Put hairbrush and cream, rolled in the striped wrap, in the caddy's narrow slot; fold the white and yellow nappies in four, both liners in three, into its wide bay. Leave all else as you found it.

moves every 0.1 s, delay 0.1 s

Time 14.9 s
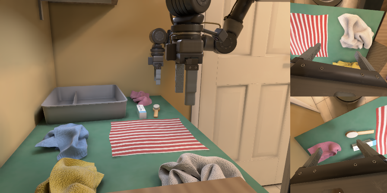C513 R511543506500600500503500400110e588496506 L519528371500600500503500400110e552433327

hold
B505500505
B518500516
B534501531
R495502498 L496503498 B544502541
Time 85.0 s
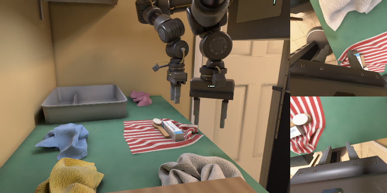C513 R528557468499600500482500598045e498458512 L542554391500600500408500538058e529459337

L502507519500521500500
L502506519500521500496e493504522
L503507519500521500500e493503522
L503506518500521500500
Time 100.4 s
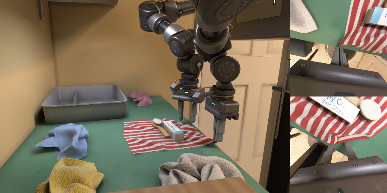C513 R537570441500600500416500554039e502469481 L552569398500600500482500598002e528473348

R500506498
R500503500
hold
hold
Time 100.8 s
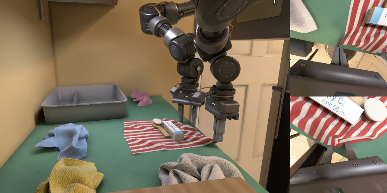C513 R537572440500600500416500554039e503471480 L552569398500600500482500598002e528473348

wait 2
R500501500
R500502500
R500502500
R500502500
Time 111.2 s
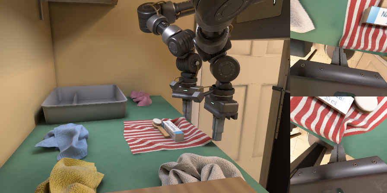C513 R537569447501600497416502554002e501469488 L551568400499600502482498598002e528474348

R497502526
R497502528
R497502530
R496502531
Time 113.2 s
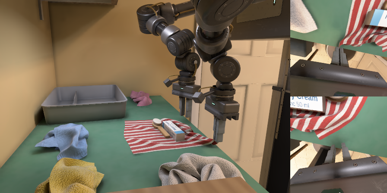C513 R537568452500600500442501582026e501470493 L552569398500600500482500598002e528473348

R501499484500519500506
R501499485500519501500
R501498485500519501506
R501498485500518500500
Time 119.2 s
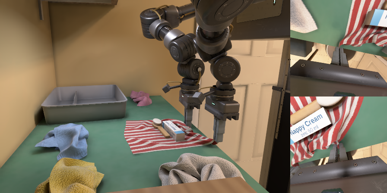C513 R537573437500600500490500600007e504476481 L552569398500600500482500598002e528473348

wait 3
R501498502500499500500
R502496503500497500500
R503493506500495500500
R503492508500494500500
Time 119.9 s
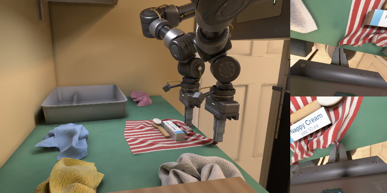C513 R537572438500600500488500599007e504475481 L552569398500600500482500598002e528473348

R502493510500494500500
R502496512500496500500
R501498513500497500500
R501499514500498500500
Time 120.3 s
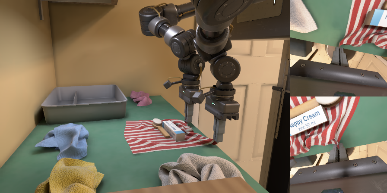C513 R538569442500600500481500598007e503473483 L552569398500600500482500598002e528473348

R501499514500498500500
R501500514500498500500
R500500513500498500500
R500500513500498500500
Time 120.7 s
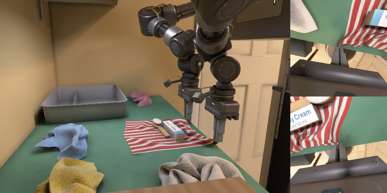C513 R538569447500600500478500598007e502473488 L552569398500600500482500598002e528473348

R501499513500498500500
R501499514500498500500
R500499514501498500500
R500500514501498500500
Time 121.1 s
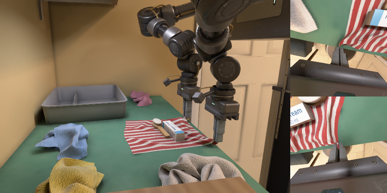C513 R538569452500600500476500597007e501473492 L552569398500600500482500598002e528473348

R500500511500498500500
R501500508
R501500505
hold
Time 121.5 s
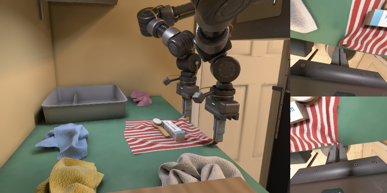C513 R538569456500600500474500596007e501473496 L552569398500600500482500598002e528473348

R500500500
hold
hold
R498496500500501499500 L498497500
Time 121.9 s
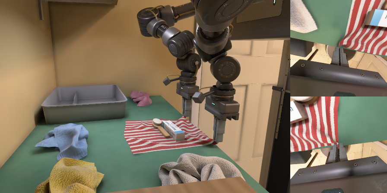C513 R538569456500600500474500596007e501473497 L552569398500600500482500598002e528473348

R495493500501502499500 L496493500501500499500
R492488499501503498500 L492488499501500498500
R490486499501504497500 L490485499501500497500
R488483499501505497500 L488483499500500496500
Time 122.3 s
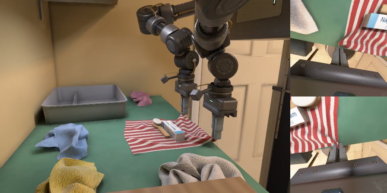C513 R536565456502600501477500597007e500469498 L549565398502600501482499598002e527469346

R488484500501505497500e496481506 L488484499500500496500
R487485500501503496500 L487485499500500496500
R486486499500501496500 L486486498501500496500
R484487498500500496500 L485487497501500496500
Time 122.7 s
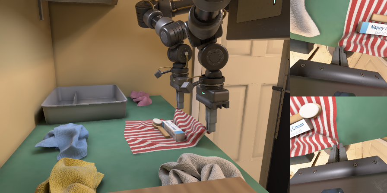C513 R531559456507600502482500598007e499462501 L544559397507600501482500598002e527463343

R484488498501500496500 L484488497501500496500
R484489498501500495500 L484489497501500496500
R484490498501500495500 L483490497501500496500
R483493498501500495500 L483493497501500495500
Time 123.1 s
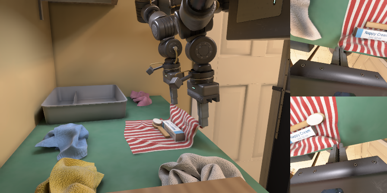C513 R525555455512599502482500598007e498458503 L539555396512599503482499598002e527459341

R481495498501500495500 L483496497501500495500
R481498497501500495500 L482498497501500495500
R481499497501500495500 L481498496501500495500
R481500497501500495500 L481500496501500495500
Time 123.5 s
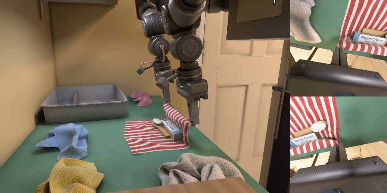C513 R517553454520598504481500598007e498456504 L531553395520598504482499598002e527457339

R481502498501500495500 L481502497501500495500
R482505498501500496500 L482505497500500496500
R483508498500500497500 L483508497500500496500
R484510497500500497500 L484510497500500497500
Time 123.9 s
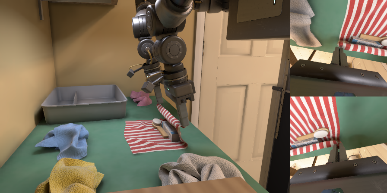C513 R511555453525597505482500598007e498456502 L525555393525597505482500598002e527457341

R484511497501500497500 L484511497501500497500
R485512497501500497500 L485512497501500497500
R486513498501500497500 L486513497501500497500
R488515499500500497500 L488515498500500497500
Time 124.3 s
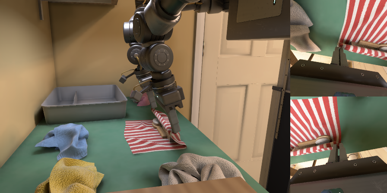C513 R505559452530595506481500598007e498459498 L519559392530595506482499598002e526459344

R489516499500500497500 L490516499500500498500
R492514499 L493514499500500498500
R494511499501500499500 L494510499
L496505498
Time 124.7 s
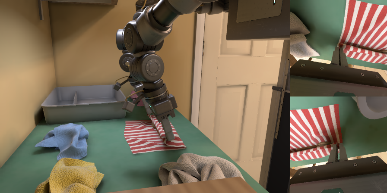C513 R501565452533594506481500598007e499464493 L514565392533594507482500598002e525464349

L499502499500500500500
hold
hold
hold
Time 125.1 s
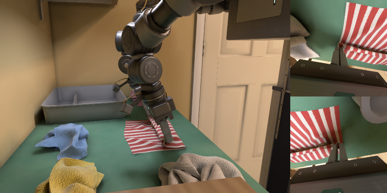C513 R500566452533594507481500598007e500464492 L514566392533594507482499598002e525464350

R498501500 L498501500
R496502500 L496503499
R495502499 L495504499
R495501499 L495503499
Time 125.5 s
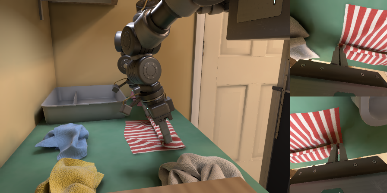C513 R499566452533594507481500598007e500464491 L513566391533594507482500598002e525465350

R497501499 L496502499
hold
L500500500
hold
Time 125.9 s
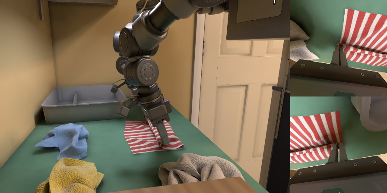C513 R498566451533594507481500598007e500465490 L512567391533594507482500598002e525465352

hold
hold
R500500500500500500519 L500500500500500500520
hold
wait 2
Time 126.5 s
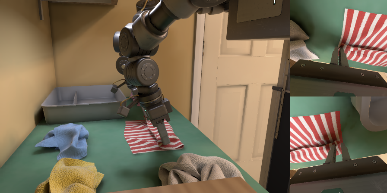C513 R498566451533594507481500598025e500465490 L512567391533594507482500598011e525465352

hold
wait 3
R497496500 L496496499
R493491499 L492493497
R488485498500500501500 L485488495500500501500
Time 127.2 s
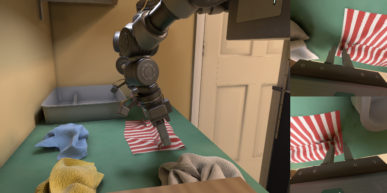C513 R498566451533594507481500598026e500464490 L512567391533594507482500598022e525465352

R485483497499500504507 L481487495499500503509
R483484497498500509500 L477486496498500509500e497482499
R482486497497500515513 L475488498497500514514
R483487496496500518500 L475488499496500518500
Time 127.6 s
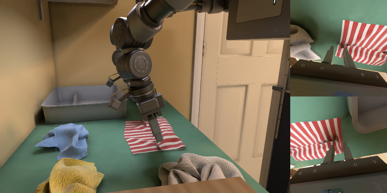C513 R492560450526596505481500598039e499458493 L503562389526596505482500598037e524458352

R483487496496500518503e497482517 L475489500496500519504
R486489496497500515500 L479491499497500516500
R489492497498500511500 L484493499498500512500
R494496499499500506500 L491496500
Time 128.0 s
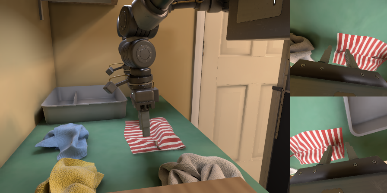C513 R486555449504600501481500598042e498453498 L495558389504600500482501598042e524455349

hold
hold
R500500500 L500500500
hold
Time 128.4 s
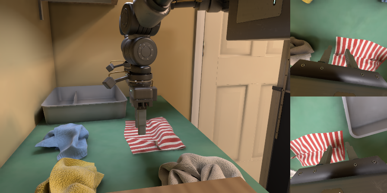C513 R484554449500600500481500598042e498452498 L493557389501600500482500598042e524454349

R500500500500502500500 L500500499500498500500
R499501500500505500500 L500501499500495501500
R498503501500510500500 L499502499500491501500
R497504501500514500500 L498503499500487500500
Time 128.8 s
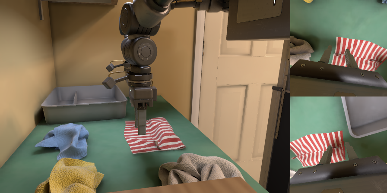C513 R484555449501600500484500599042e498452498 L493557389500600500479500598042e524454348

R496505501500517500500 L498504499500484500500
R496505502500518501500 L498504499500483500500
R495505502500518501500 L498504499500483500500
R495505502500518500500 L497504498500483500500
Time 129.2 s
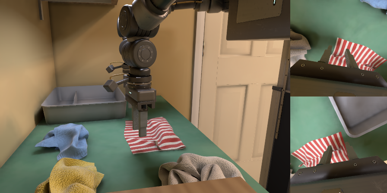C513 R483556449500600500505500600042e498455499 L492558388500600500461500592042e524457348

R496505501500518500500 L497504499500483500500
R496505501500518500500 L497504499500482500500
R496505501500518500500 L498504499500482500500
R496505502500518500500 L498504499500483501500
